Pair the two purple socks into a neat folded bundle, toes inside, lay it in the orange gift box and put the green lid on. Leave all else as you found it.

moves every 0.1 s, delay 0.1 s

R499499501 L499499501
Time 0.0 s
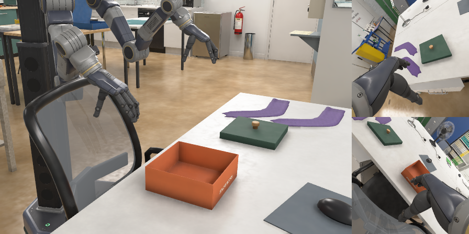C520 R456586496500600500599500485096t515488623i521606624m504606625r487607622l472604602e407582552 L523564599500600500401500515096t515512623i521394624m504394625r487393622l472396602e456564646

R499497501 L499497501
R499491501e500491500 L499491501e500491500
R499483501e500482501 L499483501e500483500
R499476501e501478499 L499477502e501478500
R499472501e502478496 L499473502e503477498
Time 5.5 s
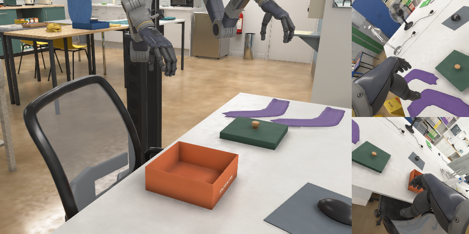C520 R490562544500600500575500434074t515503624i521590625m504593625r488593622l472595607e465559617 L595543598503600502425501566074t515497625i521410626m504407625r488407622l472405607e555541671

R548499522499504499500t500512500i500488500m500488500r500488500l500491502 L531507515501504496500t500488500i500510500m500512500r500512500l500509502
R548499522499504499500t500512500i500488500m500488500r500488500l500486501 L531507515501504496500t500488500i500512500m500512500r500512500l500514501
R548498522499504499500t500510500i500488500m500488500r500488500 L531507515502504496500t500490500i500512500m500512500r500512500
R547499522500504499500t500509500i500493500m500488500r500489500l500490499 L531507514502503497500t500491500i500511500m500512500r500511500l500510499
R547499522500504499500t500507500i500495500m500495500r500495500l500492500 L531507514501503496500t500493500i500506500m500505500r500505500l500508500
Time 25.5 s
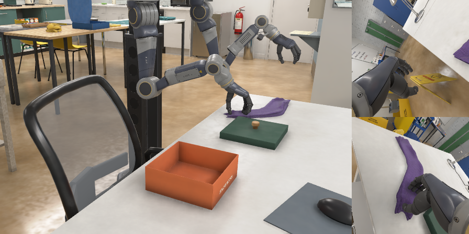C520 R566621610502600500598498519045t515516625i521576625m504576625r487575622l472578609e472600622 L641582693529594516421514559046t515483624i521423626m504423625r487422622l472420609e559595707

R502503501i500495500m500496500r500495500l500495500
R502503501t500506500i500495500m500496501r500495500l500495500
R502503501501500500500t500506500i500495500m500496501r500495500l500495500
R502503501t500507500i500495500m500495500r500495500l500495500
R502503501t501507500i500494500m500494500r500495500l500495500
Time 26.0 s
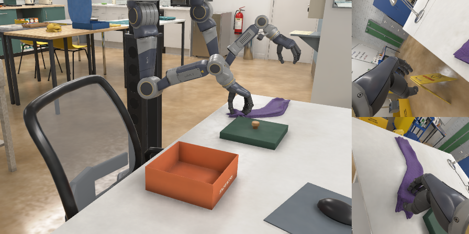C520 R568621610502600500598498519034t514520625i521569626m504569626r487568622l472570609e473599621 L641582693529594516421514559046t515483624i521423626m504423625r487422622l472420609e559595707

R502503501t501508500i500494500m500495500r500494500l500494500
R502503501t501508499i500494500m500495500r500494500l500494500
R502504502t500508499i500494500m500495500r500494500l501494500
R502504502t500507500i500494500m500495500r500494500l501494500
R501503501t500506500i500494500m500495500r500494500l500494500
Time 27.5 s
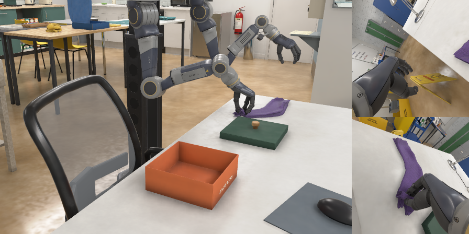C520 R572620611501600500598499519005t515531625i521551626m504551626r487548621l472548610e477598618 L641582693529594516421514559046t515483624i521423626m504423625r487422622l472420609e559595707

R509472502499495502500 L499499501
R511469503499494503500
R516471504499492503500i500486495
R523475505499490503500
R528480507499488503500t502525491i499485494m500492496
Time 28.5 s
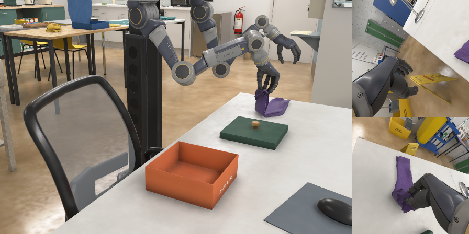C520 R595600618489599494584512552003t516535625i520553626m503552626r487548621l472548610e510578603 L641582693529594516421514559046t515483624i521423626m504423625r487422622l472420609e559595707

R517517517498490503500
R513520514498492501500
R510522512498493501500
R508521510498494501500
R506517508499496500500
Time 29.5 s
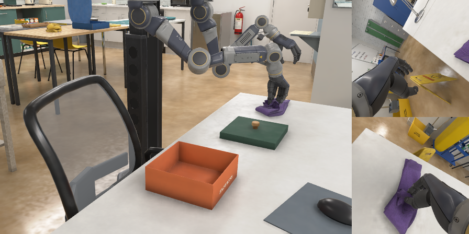C520 R607616629485598485568521570002t517535625i520553626m503551626r487548621l472548610e523568611 L641582693529594516421514559046t515483624i521423626m504423625r487422622l472420609e559595707

Rt500521492i500488495m501496497r500502501l499503500
R499499501t499506497i501502500m500508500r499513502l498511501
Rt498488499i501516501m500517500r499523501l499524501
R498498501t498481499i500522499m500520499r500524501l500524500
R498497500t499479500i499521498r501514499
R497497499501500499500t500489500i500511498m500511500r501509499l501509499
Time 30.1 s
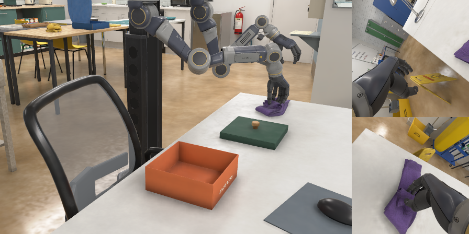C520 R607615629485598485569521570025t515527624i521566627m504566626r486568623l471570611e523568611 L641582693529594516421514559046t515483624i521423626m504423625r487422622l472420609e559595707

R495495497503500497500t500497500l502505499
R493493494504500495500
R492491492505500494500
R491490492507500494500
R492493493508500494500
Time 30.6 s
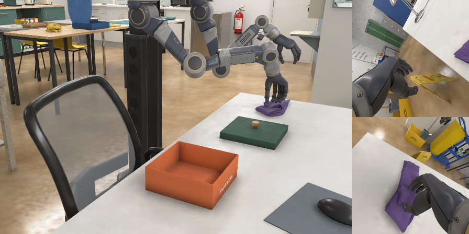C520 R605612627492599491570512571046t515516624i521577625m504577625r487577622l473579609e518573608 L641582693529594516421514559046t515483624i521423626m504423625r487422622l472420609e559595707

R493499494507500493500
R494506495507500493500
R496511497507500493500
R501512502507500494500
R507509508505500495500
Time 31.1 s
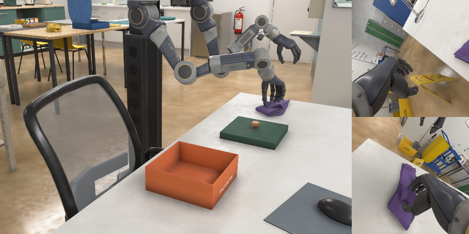C520 R603614625505600505570493571046t515516624i521577625m504577625r487577622l473579609e509580607 L641582693529594516421514559046t515483624i521423626m504423625r487422622l472420609e559595707

R513505515
R518502521501500499500
R521500523
R521499524
R521499524
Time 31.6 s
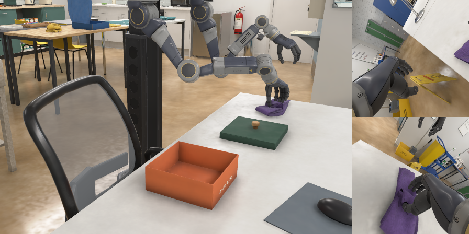C520 R611617633510599510569486571046t515516624i521577625m504577625r487577622l473579609e514578611 L641582693529594516421514559046t515483624i521423626m504423625r487422622l472420609e559595707

R520499523
R520497522
R518494521499500500500
R513486516498500501500
R508477509497500502500
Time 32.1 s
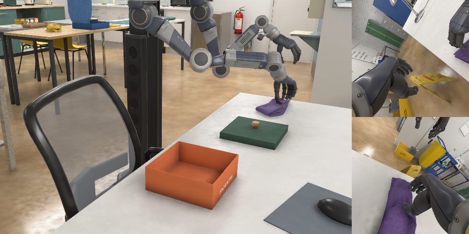C520 R623616646509599509569487571046t515516624i521577625m504577625r487577622l473579609e526568619 L641582693529594516421514559046t515483624i521423626m504423625r487422622l472420609e559595707

R501471501496501502500
R493470495495502501500e499497488
R484477484494504499500
R476485476494507496500
R471491471493509494500
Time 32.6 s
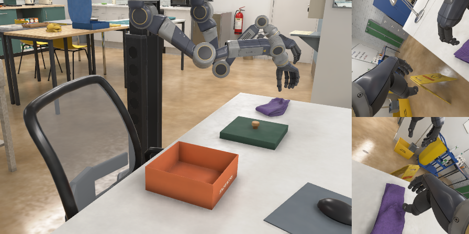C520 R623602645507600501572494569046t515516624i521577625m504577625r487577622l473579609e527565615 L641582693529594516421514559046t515483624i521423626m504423625r487422622l472420609e559595707

R469493469493510493500
R468494468493510492500
R468494468492509492500
R470494469492509493500
R473495471493509494500
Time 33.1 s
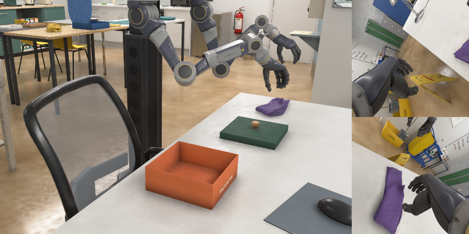C520 R607598627520597485583492556046t515516624i521577625m504577625r487577622l473579609e507582607 L641582693529594516421514559046t515483624i521423626m504423625r487422622l472420609e559595707

R479497478495506495500
R486498486497504497500
R493499493498502499500
R498499498
hold
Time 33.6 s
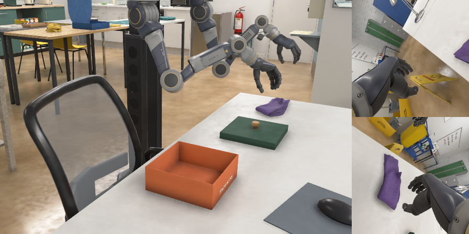C520 R597597617525593475588489547046t515516624i521577625m504577625r487577622l473579609e496588607 L641582693529594516421514559046t515483624i521423626m504423625r487422622l472420609e559595707

hold
R499504500
R499509500501501499500
R498517500502502497500
R498524499502502496500
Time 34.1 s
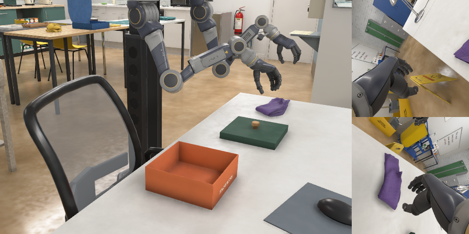C520 R598599617525593475588489547046t515516624i521577625m504577625r487577622l473579609e495589607 L641582693529594516421514559046t515483624i521423626m504423625r487422622l472420609e559595707

R497530499502502496500
R497532499502503496500
R498528500502502496500
R499523500501501497500
R499517500
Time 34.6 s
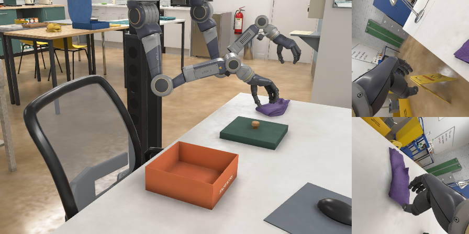C520 R597614616531592477588481542046t515516624i521577625m504577625r487577622l473579609e486595614 L641582693529594516421514559046t515483624i521423626m504423625r487422622l472420609e559595707

R499511500500501499500
R499506500
R499504500
hold
hold
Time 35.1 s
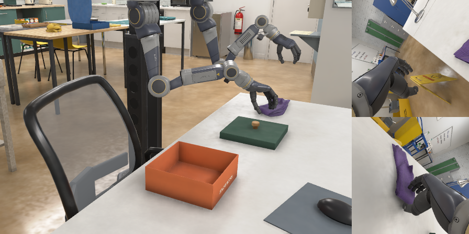C520 R597620616533592477589479541045t515517624i521577625m504577625r487577622l473579609e483596615 L641582693529594516421514559046t515483624i521423626m504423625r487422622l472420609e559595707

hold
Rt501506500i500496500m500495499r500494500l500495500
Rm500495499
R500502500i500496500m500495500r500494500l500495500
R501502501t501504500i500496500m500496500r500494500l500495500
R501502502t501504500i500496500m500496500r500494500l500495500
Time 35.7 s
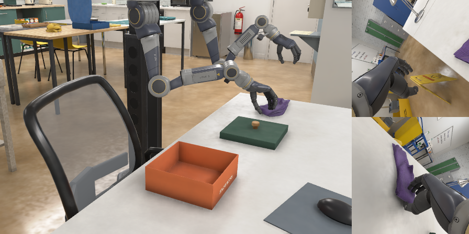C520 R597620616532592477589479541037t514521624i521574625m504572625r487571622l473574609e484596615 L641582693529594516421514559046t515483624i521423626m504423625r487422622l472420609e559595707

R501501502i500496500m500495500r500494500l500495500
R501501502t501504500i500496500m500496500r500494500l500495500
R501501501t501504500i500496500m500496500r500494500l500495500
R501501501t501504500i500496500m500496500r500494500l500495500
R501501502t501504500i500495500m500496500r500494500l500495500
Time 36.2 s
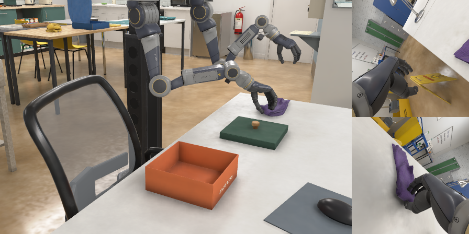C520 R598620617532592477589479541027t514525624i521569625m504566625r487562622l473566609e484596615 L641582693529594516421514559046t515483624i521423626m504423625r487422622l472420609e559595707

R501500502t501504500i500495500m500496500r500494500l500495500
R501500501t501504500i500495500m500496500r500494500l500495500
R501501501t501505500i500495500m500496500r500494500l500495500
Rt501505500i500494500m500495500r500494499l500495500
R500501501t500505500i500494500m500495500r500494499l500495500
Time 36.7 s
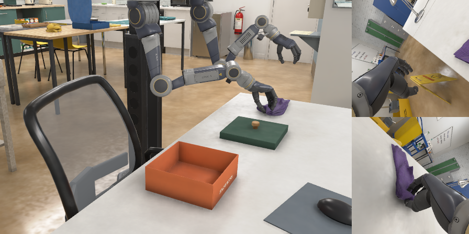C520 R600620618533592477589479541016t515530624i521563626m504560625r487553622l472559609e486595615 L641582693529594516421514559046t515483624i521423626m504423625r487422622l472420609e559595707

R500501501t500505500i500493499m500495500l500495500
R500501500t500506500i500492499m500495500l500495500
R499499501500499502500t501507500i500497499m500494500l500495500
R500492503498497504500t501508499m501494499
R503482505496495506500t500504499m501493499
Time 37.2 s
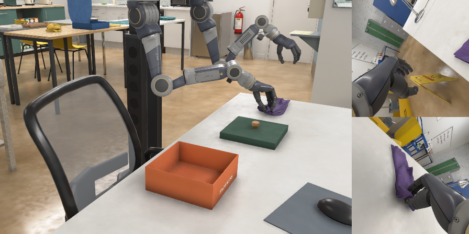C520 R600620618532592477589479542008t515534626i521559626m503554626r487547621l472551609e486595614 L641582693529594516421514559046t515483624i521423626m504423625r487422622l472420609e559595707

R506472508495493508500t501509497i499494499m501496498l501500500
R507467510494491510500t501515495i499491498m500495497
R510469514495488509500t501520493i499489497m500495496r500501500
R513474518496486507500t501520494
R516479521496484505500
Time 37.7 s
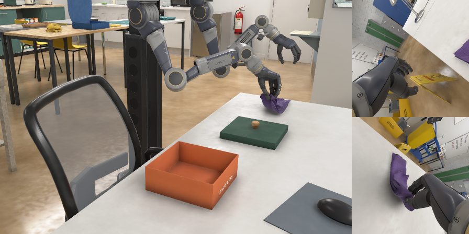C520 R604606623522594473583497556005t515535625i521556626m504553626r487547621l473549609e502586608 L641582693529594516421514559046t515483624i521423626m504423625r487422622l472420609e559595707

R518482524497483503500
R518487526497483502500m501493497r500499500
R517493527497483502500
R515500529497483503500t501519493m501492497
R514505530496483503500
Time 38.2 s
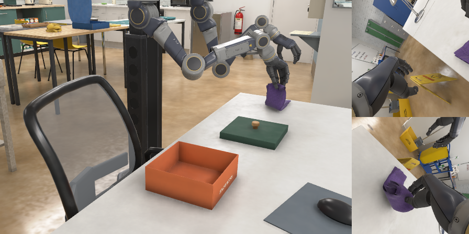C520 R614598636523594474561507579004t515536626i521557626m504554627r487548622l473549609e519572608 L641582693529594516421514559046t515483624i521423626m504423625r487422622l472420609e559595707

R513510529496484502500
R511513527497486501500
R509516522497488500500
R507518518497490500500
R506519517498491500500
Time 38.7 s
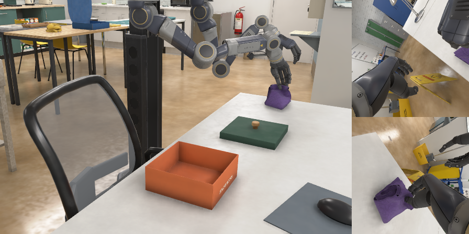C520 R622605651527593474535516592004t516536625i521557626m504554627r487547621l473549609e529563619 L641582693529594516421514559046t515483624i521423626m504423625r487422622l472420609e559595707

R506518516499492500500
R504515512499494500500
R502509508499496500500
R500503504
R498500501
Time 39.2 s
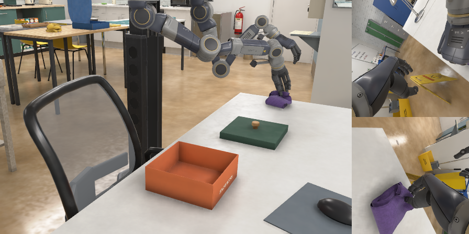C520 R626614658529592475523519596004t517536625i521557626m504554627r487547621l473549609e533557628 L641582693529594516421514559046t515483624i521423626m504423625r487422622l472420609e559595707

hold
hold
hold
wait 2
R497499499
hold
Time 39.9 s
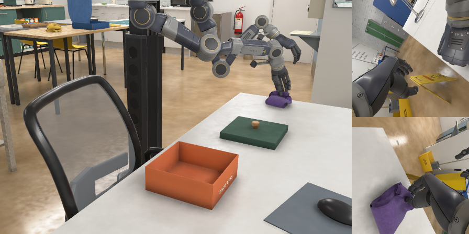C520 R626614659529592475522519596004t517536625i521557626m504554627r487547621l473549609e533557629 L641582693529594516421514559046t515483624i521423626m504423625r487422622l472420609e559595707

hold
hold
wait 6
R499498501t500517494i500492497m501494497r500502501l499501500
R499498502t499503498i500504499m500507499r499513502l496512502
R499498504t498483500i500517500m500518500r499529502l497524502
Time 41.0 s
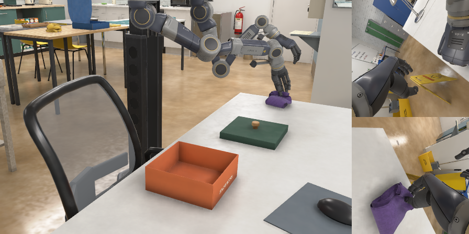C520 R625614659529592475522519596004t517536625i521557626m504554627r487549622l472550609e533558628 L641582693529594516421514559046t515483624i521423626m504423625r487422622l472420609e559595707

R500498506t498473500i500521500m500528499r500533500l500531500
R501496508t499473500i500523500m500523499r501520499l502523499
R501493509502500499500t500486499i500513499r502509498l501513498
R500488509505500499500r501505499l502506498
R500482508507500498500
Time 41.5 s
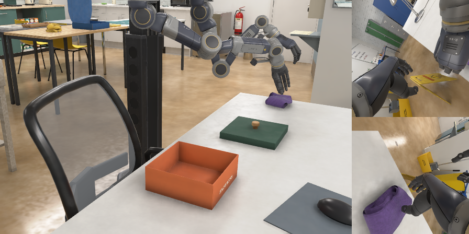C520 R627612663530593477523517596059t515510625i521584626m504584625r487581622l471584610e534556631 L641582693529594516421514559046t515483624i521423626m504423625r487422622l472420609e559595707

R499474503508501498500
R497471495509502498500
R494475485509506497500e491513474
R490482476508510497500
R488487470507513497500
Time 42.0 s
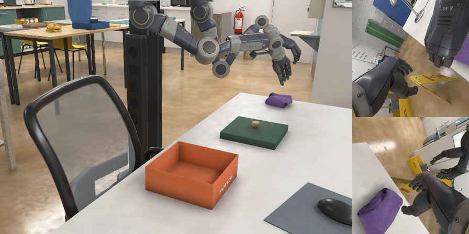C520 R626599661533594489529500596060t515509624i521584625m504584625r488585622l472586609e531560623 L641582693529594516421514559046t515483624i521423626m504423625r487422622l472420609e559595707

R487490467506515498500
R487492467506515498500
R489493470505514498500
R492495477504511498500
R494496485502507499500
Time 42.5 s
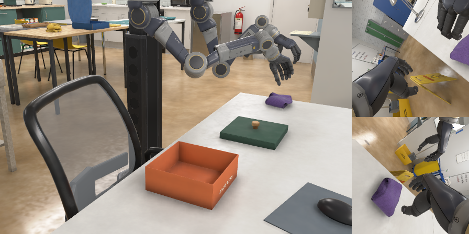C520 R620594644535593491553488584060t515509624i521584625m504584625r488585622l472586609e520572611 L641582693529594516421514559046t515483624i521423626m504423625r487422622l472420609e559595707

R496498493501503500500
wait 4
R499499500
hold
hold
R499504501500501499500
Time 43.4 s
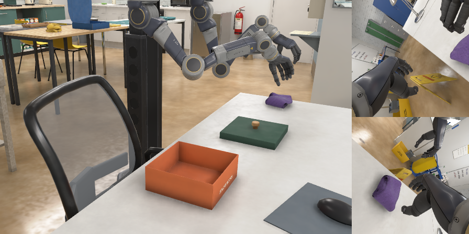C520 R619594641535593491557487581060t515509624i521584625m504584625r488585622l472586609e517574609 L641582693529594516421514559046t515483624i521423626m504423625r487422622l472420609e559595707

R499510501500503499500
R498519501500504500500
R497526501500505500500
R497532502500507499500
R497535502500508499500
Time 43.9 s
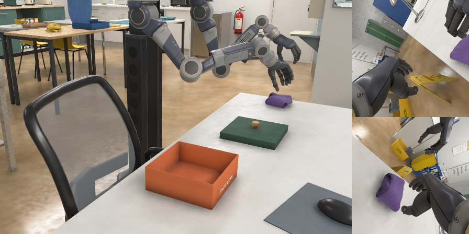C520 R619602641535593489561486578060t515509624i521584625m504584625r488585622l472586609e514578611 L641582693529594516421514559046t515483624i521423626m504423625r487422622l472420609e559595707

R497533501500506500500
R497527500500504500500
R498519500
R499513500500501500500
R499508501
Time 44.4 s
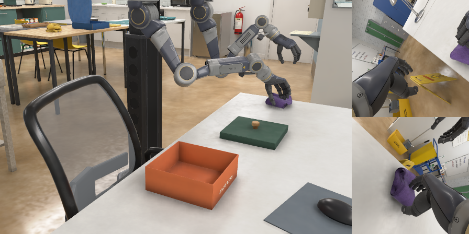C520 R618618642534593486569486571060t515509624i521584625m504584625r488585622l472586609e509583614 L641582693529594516421514559046t515483624i521423626m504423625r487422622l472420609e559595707

R498505500
hold
hold
Ri501501501
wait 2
Rt501502500i501500500m500498500r500499500l500497500
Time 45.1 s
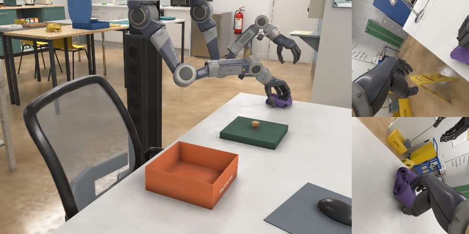C520 R618620642534593486569485571059t515510624i521584626m504584625r488585622l472586609e509584615 L641582693529594516421514559046t515483624i521423626m504423625r487422622l472420609e559595707

Rt500505500i500496500m500495500r500495500l500493500
Rm500495500
Rt500505500i500495500m500495500r500495500l500494500
Rt500504500m500495500r500495500l500493500
Rt500504500m500495500r500495500l500493500
Rt500504500i501495500m500495500r500495500l500494500
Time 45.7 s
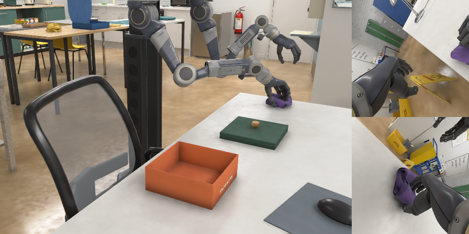C520 R618620642534593486569485571049t515515624i520582626m504577625r488579622l472577609e509584615 L641582693529594516421514559046t515483624i521423626m504423625r487422622l472420609e559595707

Rt500504500m500495500r500494500l500494500
Rt500504500m500495500r500494500l500495500
Rt500504500i500495500m500494500r500494500l500495500
Rt500504500m500494500r500494500l500495500
Rt500505500i500499500m500494500r500494500l500495500
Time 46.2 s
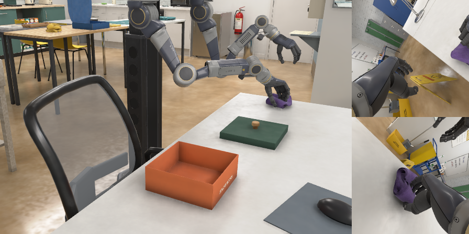C520 R618620642535593486569485571040t515521624i521581626m504570626r488570622l472568609e509584615 L641582693529594516421514559046t515483624i521423626m504423625r487422622l472420609e559595707

Rt500505500i501500500m500494500r500494500l500496500
Rt500505500m500493499r500494500l500496500
Rt500505500m500492499r500494500l500496500
Rt500506500m500492499r500494500l500496500
Rt500506500m500498499r500494500l501495500
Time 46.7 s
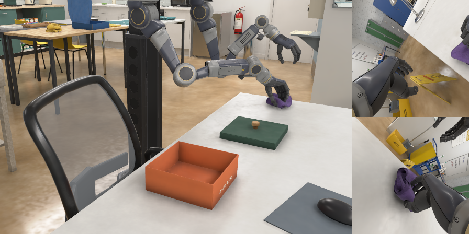C520 R618620642535593486569485571032t515526625i521580626m504565627r488560622l472560609e509584615 L641582693529594516421514559046t515483624i521423626m504423625r487422622l472420609e559595707

Rt500507499r500494499l501496500
Rt500507499r500494499l500496500
Rt500507500r500494500l500496500
Rt500506500r500495500l500496500
Rt500506500r500495500l500495500
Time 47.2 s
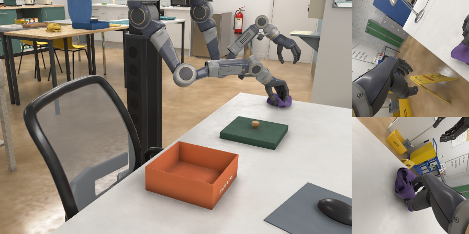C520 R618620642535593486569485571026t515532625i521581626m503566627r487551622l472554609e509584615 L641582693529594516421514559046t515483624i521423626m504423625r487422622l472420609e559595707

Rt500508499
Rt500509499
Rt500505499i500499500r500506500l499504501
Rt500510497i500495500m501494498r500517499l500518500
Rt501516494i500492499m501492497
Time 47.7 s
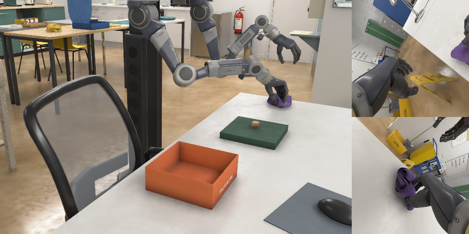C520 R618620642535593486569485571022t515536626i521581626m503566627r487549622l472550609e509584615 L641582693529594516421514559046t515483624i521423626m504423625r487422622l472420609e559595707

Rt501517494i500491499m501491497
hold
hold
hold
R499499500499501501500
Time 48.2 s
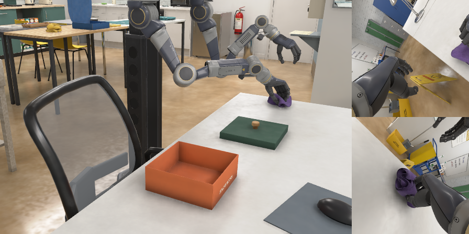C520 R618620642535593486569485571013t515543623i520577625m504566627r487565621l472567609e509584615 L641582693529594516421514559046t515483624i521423626m504423625r487422622l472420609e559595707

R500494501
R501485503500502500500
R503476505500504499500
R505468507500505499500
R506464508500505499500l501499500
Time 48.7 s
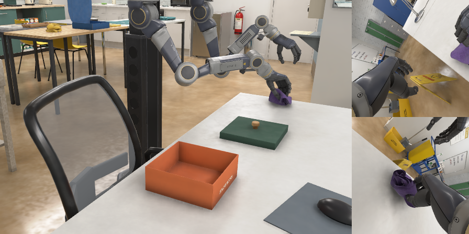C520 R620612644534593484572485567011t516544623i520574625m504566627r487565621l472567609e511583615 L641582693529594516421514559046t515483624i521423626m504423625r487422622l472420609e559595707

R504463505500506500500i500497500
R500463500500506500500
R494463492500507499500
R489463484501508498500t501511496m500491497r501499500
R484463477501509498500
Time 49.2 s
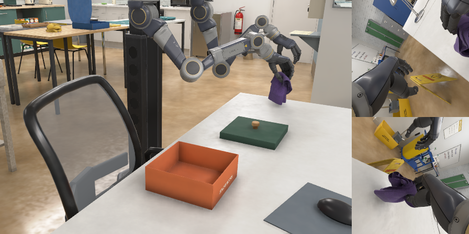C520 R620592643533592480580484558010t516544623i521573625m504566627r487565621l473566609e516578615 L641582693529594516421514559046t515483624i521423626m504423625r487422622l472420609e559595707

R480463471500510499500i500497499r500499500
R478465468500510499500m501490497l500499500
R478467467500510499500
R477474465500510499500e493499485
R476481462500509499500
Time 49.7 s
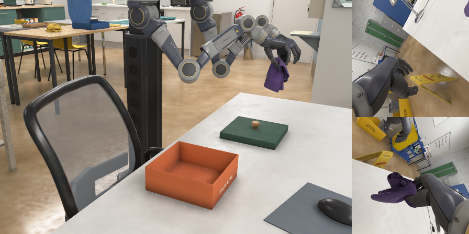C520 R609573626532591475589481542010t516544623i521573625m504565627r487564621l473565609e513578610 L641582693529594516421514559046t515483624i521423626m504423625r487422622l472420609e559595707

R474490458500508500500
R474496456500508500500i500497500r500499500
R474498455500508499500
R473499454500507499500
R473500454500507499500t501512496
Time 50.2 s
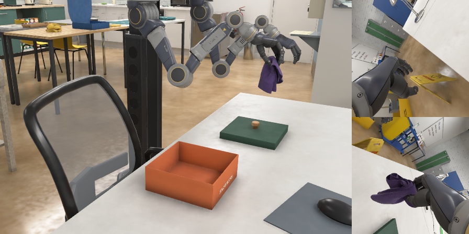C520 R595569602529591470594479528010t515544623i521573625m504565627r487563621l473565609e504582603 L641582693529594516421514559046t515483624i521423626m504423625r487422622l472420609e559595707

R474500455500507499500t501512495
R474500455500508500500
R474499455500508500500t501513495i500497499l500499500
R474500455500508499500
R473500454500508499500
